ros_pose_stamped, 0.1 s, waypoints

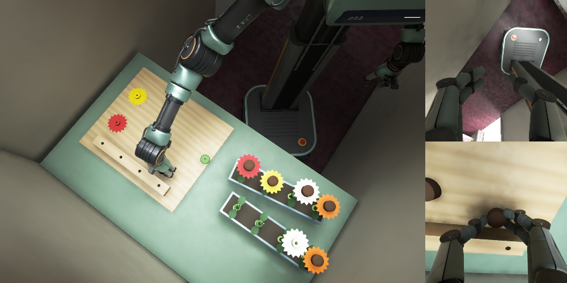R 395 -609 36, 6 -1 -100, 46 89 2, 25, tips 0 -22 145, 12 19 146, -12 21 146. L 55 254 12, 0 3 -100, 1 -100 -3, 39, tips 0 29 145, 12 -28 147, -12 -28 147. Base. Camera 592 -433 1168, -25 1 -97, 3 100 1
right_pose: {position: {x: 0.3947, y: -0.6086, z: 0.0358}, orientation: {x: 0.235, y: 0.972, z: 0.004, w: 0.030}}
right_gripper: {position: 0.0254}
right_thumb: {thumb_x: 0.0000, thumb_y: -0.0225, thumb_z: 0.1452}
right_index: {index_x: 0.0115, index_y: 0.0195, index_z: 0.1461}
right_middle: {middle_x: -0.0115, middle_y: 0.0206, middle_z: 0.1463}
left_pose: {position: {x: 0.0548, y: 0.2536, z: 0.0118}, orientation: {x: -1.000, y: -0.006, z: -0.002, w: 0.014}}
left_gripper: {position: 0.0395}
left_thumb: {thumb_x: 0.0000, thumb_y: 0.0288, thumb_z: 0.1454}
left_index: {index_x: 0.0115, index_y: -0.0278, index_z: 0.1467}
left_middle: {middle_x: -0.0115, middle_y: -0.0278, middle_z: 0.1467}
base: {forward: 0.0000, left: 0.0000, turn_left: 0.000}

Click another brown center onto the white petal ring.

right_pose: {position: {x: 0.4010, y: -0.6022, z: 0.0714}, orientation: {x: 0.238, y: 0.971, z: 0.002, w: 0.029}}
right_gripper: {position: 0.0113}
right_thumb: {thumb_x: 0.0000, thumb_y: -0.0166, thumb_z: 0.1441}
right_index: {index_x: 0.0115, index_y: 0.0151, index_z: 0.1447}
right_middle: {middle_x: -0.0115, middle_y: 0.0150, middle_z: 0.1445}
left_pose: {position: {x: 0.0542, y: 0.2543, z: 0.0117}, orientation: {x: -1.000, y: -0.006, z: -0.006, w: 0.013}}
left_gripper: {position: 0.0397}
left_thumb: {thumb_x: 0.0000, thumb_y: 0.0294, thumb_z: 0.1461}
left_index: {index_x: 0.0115, index_y: -0.0280, index_z: 0.1470}
left_middle: {middle_x: -0.0115, middle_y: -0.0280, middle_z: 0.1470}
base: {forward: 0.0009, left: -0.0003, turn_left: 0.000}
